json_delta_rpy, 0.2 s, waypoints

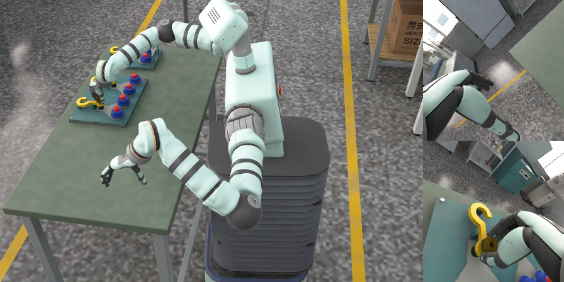R 653 -234 866, 0 1 -100, 69 -72 0, 25, tips 9 19 104, 18 58 105, 3 56 105. L 393 429 1087, 0 0 -100, -100 0 0, 81, tips 13 10 103, 18 -89 104, 3 -89 105. Base. Camera 100 1316 2022, 5 -75 -66, -100 -4 -2

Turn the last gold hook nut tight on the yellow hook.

{"right": {"position": {"x": -0.1, "y": -0.9, "z": -0.1}, "rotation": {"roll": -0.3, "pitch": 0.6, "yaw": 17.6}, "grip": 0.35, "thumb": {"thumb_x": 1.6, "thumb_y": -0.9, "thumb_z": 0.0}, "index": {"index_x": 0.0, "index_y": 3.6, "index_z": 0.0}, "middle": {"middle_x": 0.0, "middle_y": 2.4, "middle_z": -0.1}}, "left": {"position": {"x": -0.4, "y": -0.7, "z": 0.4}, "rotation": {"roll": 0.1, "pitch": 0.0, "yaw": 0.0}}, "base": {"forward": 0.1, "left": 0.0, "turn_left": 0.0}}
